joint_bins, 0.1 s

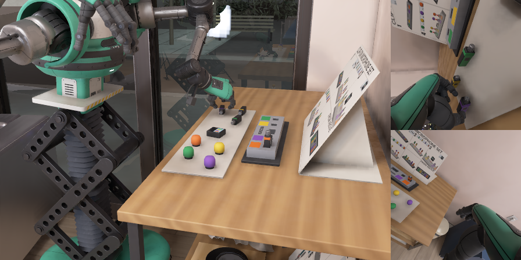R joints -36 77 87 111 90 -98 8, 350 -483 1198, 0 0 -100, 100 0 0, 96, tips 15 -12 123, 21 106 124, 4 106 125, -13 107 122, -28 104 102. L joints 104 22 -122 112 -126 104 -93, 439 159 896, -11 67 -74, -99 -15 1, 22, tips 15 -22 124, 15 -72 125, 6 -44 74, -10 -40 66, -21 -39 60. Torso joints 269. Base. Camera 742 -1196 1312, -27 90 -34, 96 28 -1

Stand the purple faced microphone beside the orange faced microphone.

128 128 128 128 128 128 128 255 128 128 128 128 128 128 128 128 128 128 128 128 128 128 128 127 127 127 127 127 127 129 45 128 127 128 128 129 128 128 128 128 128 128 128 128 128 128 128 128 128 128
